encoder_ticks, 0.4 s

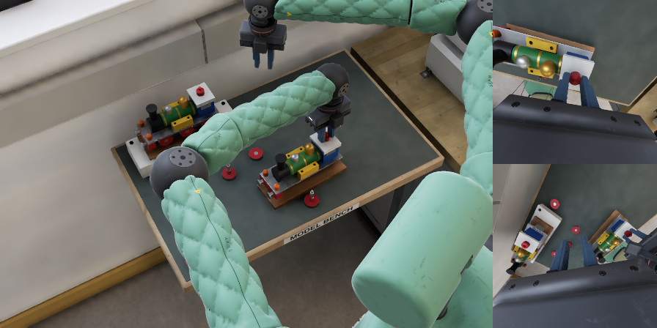R joints 97 55 -97 94 -87 88 93, 836 -387 302, 0 0 -100, -80 -59 0, 23. L joints 90 -15 -104 75 93 -76 -100, 635 -423 150, 0 0 -100, -16 -99 0, 21. Torso joints 806. Base. Camera -73 438 1552, 45 -37 -81, -67 -74 -4
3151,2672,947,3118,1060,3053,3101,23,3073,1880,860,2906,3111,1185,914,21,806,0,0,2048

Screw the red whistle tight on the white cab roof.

3163,2672,935,3118,1067,3051,3100,23,3074,1881,865,2906,3111,1179,370,31,801,0,0,2048
